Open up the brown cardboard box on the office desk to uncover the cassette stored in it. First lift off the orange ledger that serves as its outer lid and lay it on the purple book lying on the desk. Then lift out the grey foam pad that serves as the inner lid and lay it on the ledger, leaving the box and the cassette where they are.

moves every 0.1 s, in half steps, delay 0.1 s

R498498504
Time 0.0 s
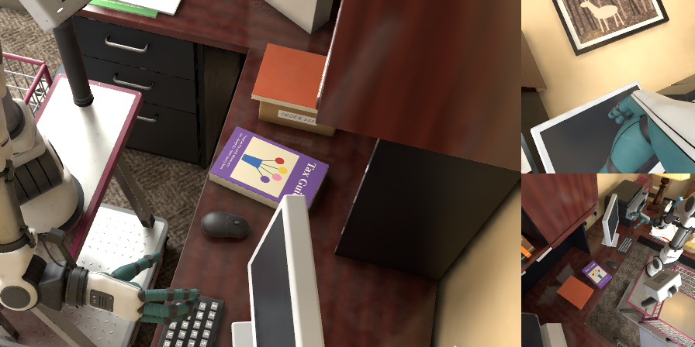C559 R477757351579538548560465429096t515488623i521606624m504606625r487607622e405674400

R499502508498496504500
R498506517495488509500
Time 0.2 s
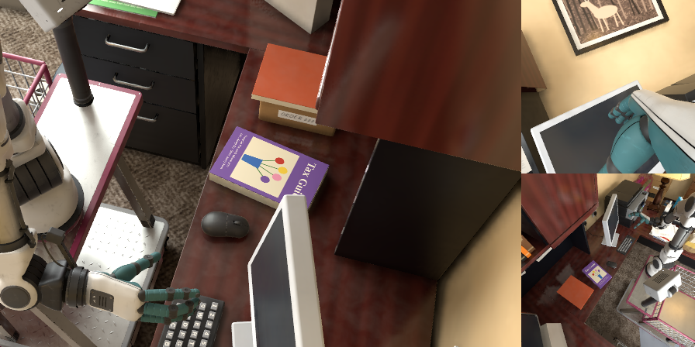C559 R477757351579539548561465429096t515488623i521606624m504606625r487607622e405674401

R500514528490480516500
R501522541485472523500
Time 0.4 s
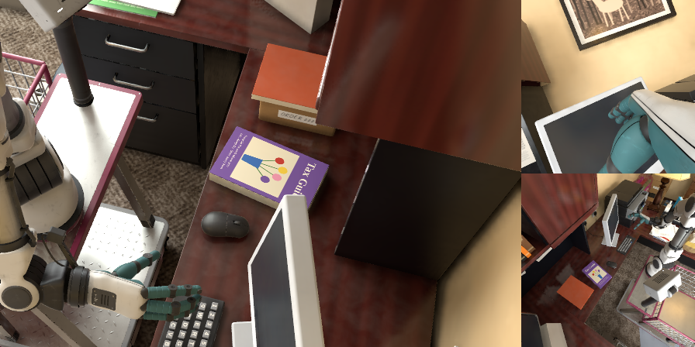C559 R477759354572545553568466435096t515488623i521606624m504606625r487607622e405674401

R501528548481466527500
R501532554478462529500
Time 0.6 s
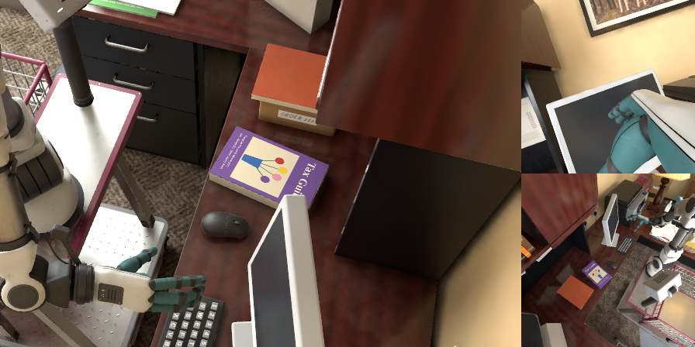C559 R477762358564552556576469443096t515488623i521606624m504606625r487607622e404674402

R499534555474464532500
R501536554472464532500
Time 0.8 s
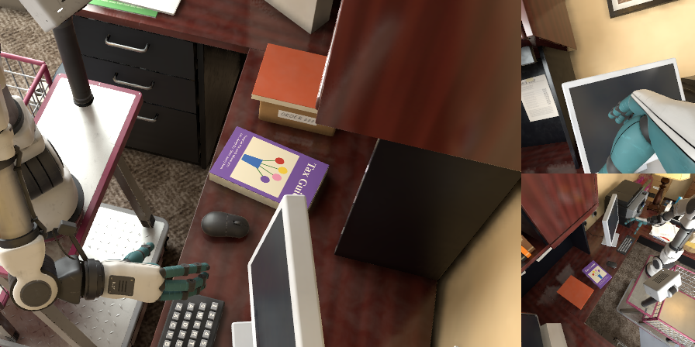C559 R477766364549564559586473457096t515488623i521606624m504606625r487607622e404673404

R499536555470464530500
R501536554469464526500
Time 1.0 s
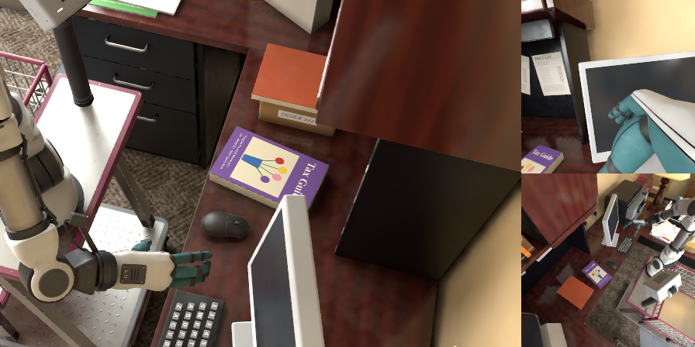C559 R477771369534575557594480471096t515488623i521606624m504606625r487607622e403673406

R502536558467464525500
R502536558467464525500
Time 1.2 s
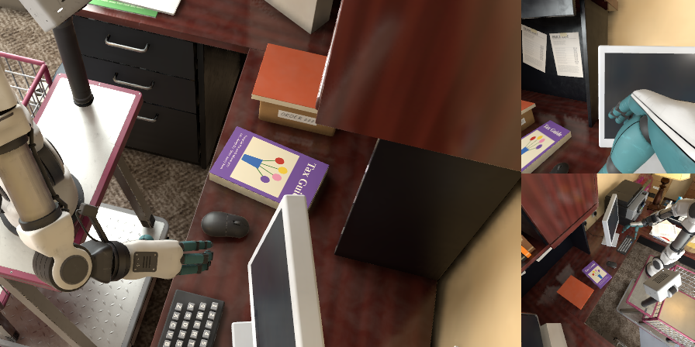C559 R476776375518584552598487487096t515488623i521606624m504606625r487607622e402673408

R501534557467466525500
R502534558465464524500
